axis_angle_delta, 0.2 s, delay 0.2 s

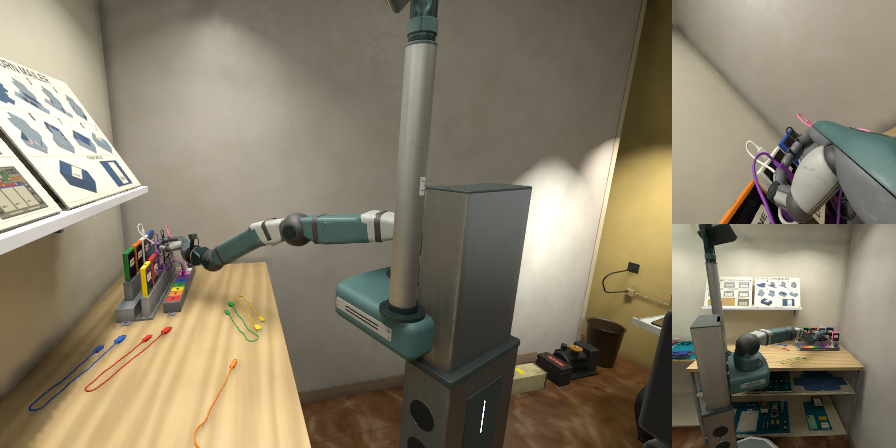R 816 485 178, 39 92 3, 92 -39 11, 1, tips 20 36 106, 18 59 108, 6 45 62. Base. Camera -463 631 501, 79 -58 -20, -59 -81 3

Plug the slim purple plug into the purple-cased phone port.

position: 0.0 0.0 -1.0; rotation: -0.33 0.94 -0.13 0.3; gripper: 0.0; thumb: 0.0 1.7 -1.1; index: 0.3 -1.7 -1.0; middle: 0.0 0.0 0.0
base: 0.0 0.0 0.0
